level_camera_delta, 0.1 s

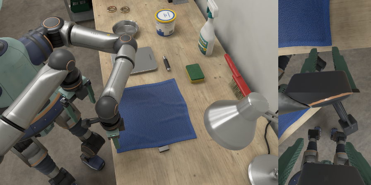R -230 668 448, 0 100 0, -56 0 -83, 80. L -136 821 401, 0 100 0, 18 0 -98, 28. Camera 889, -5 79 61, 100 6 0

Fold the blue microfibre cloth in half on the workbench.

R500500500 L500506500500500499499
